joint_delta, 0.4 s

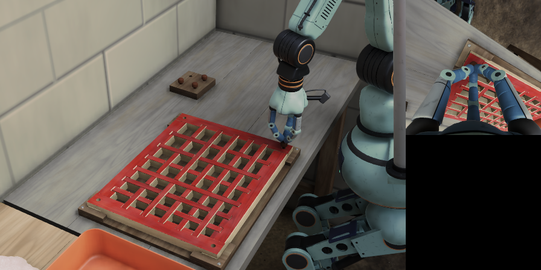R joints -45 -4 140 -13 37 -24, 182 196 74, 0 -1 -100, 18 98 -1, 0, tips 0 -7 148, 7 4 148, -8 4 148. Torso joints 166. Base. Camera 24 1354 889, 26 -78 -58, -95 -31 0

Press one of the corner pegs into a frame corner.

R502510504495487505500t500506497i493495496m505497497 B500500500
